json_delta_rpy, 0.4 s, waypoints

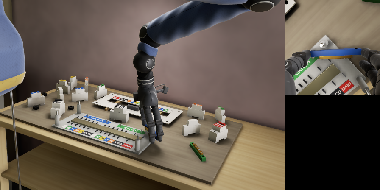R 553 -416 64, 13 -12 -98, -78 -63 -3, 110, tips 0 -60 181, 15 71 179, -15 74 178. Base. Camera -532 -772 598, 89 32 -33, 37 -93 8

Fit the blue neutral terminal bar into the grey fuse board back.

{"arm": {"position": {"x": -6.8, "y": -21.6, "z": 49.0}, "rotation": {"roll": 8.4, "pitch": 9.5, "yaw": -1.6}, "grip": 0.62, "thumb": {"thumb_x": 0.0, "thumb_y": 12.4, "thumb_z": 0.2}, "index": {"index_x": 0.0, "index_y": -15.7, "index_z": 1.2}, "middle": {"middle_x": 0.0, "middle_y": 0.4, "middle_z": -0.1}}, "base": {"forward": 0.1, "left": 0.1, "turn_left": 0.1}}
